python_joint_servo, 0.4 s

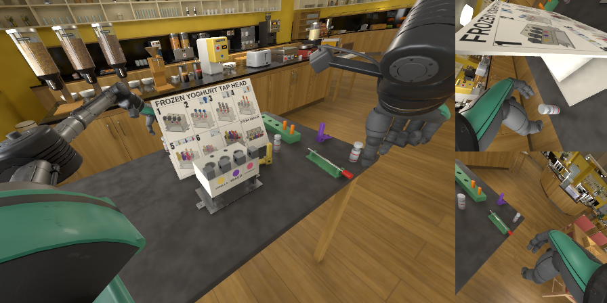R joints 117 18 -86 101 69 -98 92, 501 30 230, 5 1 -100, 98 -21 5, 40, tips 15 19 125, 24 74 125, 6 74 125, -10 40 66, -22 39 60. L joints 78 84 -60 48 105 -63 -63, 467 738 115, 8 26 -96, -96 28 0, 59, tips 15 -10 124, 24 -83 125, 7 -84 125, -10 -41 66, -21 -39 60. Torso joints 220. Base. Head 39 28. Camera 139 58 438, 61 56 -56, 63 -77 -10
right.servo_j([2.039, 0.321, -1.504, 1.765, 1.202, -1.705, 1.598])
right.gripper.move(0.040)
right.move_thumb(0.015, 0.019, 0.125)
right.move_index(0.024, 0.074, 0.125)
right.move_middle(0.006, 0.074, 0.125)
right.move_ring(-0.010, 0.040, 0.066)
right.move_little(-0.022, 0.039, 0.060)
left.servo_j([1.362, 1.462, -1.046, 0.829, 1.839, -1.091, -1.104])
left.gripper.move(0.059)
left.move_thumb(0.015, -0.010, 0.124)
left.move_index(0.024, -0.083, 0.125)
left.move_middle(0.007, -0.084, 0.125)
left.move_ring(-0.010, -0.041, 0.066)
left.move_little(-0.021, -0.039, 0.060)
torso.move(0.220)
base.move(0.000, 0.000, 0.000)
head.move(0.688, 0.481)

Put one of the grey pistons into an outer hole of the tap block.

right.servo_j([2.040, 0.322, -1.503, 1.766, 1.203, -1.705, 1.599])
right.move_middle(0.007, 0.074, 0.125)
right.move_little(-0.021, 0.039, 0.060)
left.servo_j([1.286, 1.441, -1.062, 0.796, 1.913, -1.022, -1.154])
left.gripper.move(0.046)
left.move_thumb(0.015, -0.017, 0.124)
left.move_index(0.024, -0.076, 0.125)
left.move_middle(0.007, -0.077, 0.125)
